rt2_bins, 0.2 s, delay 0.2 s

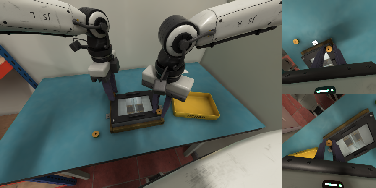R 331 -173 73, 0 0 -100, 79 61 0, 23. L 479 -28 73, 0 0 -100, 90 -45 0, 33. Base. Camera 144 -29 407, 64 -24 -73, -36 -93 0

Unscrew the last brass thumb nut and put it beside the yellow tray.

0 128 128 128 128 128 212 227 128 128 128 128 128 43 188 128 128 128
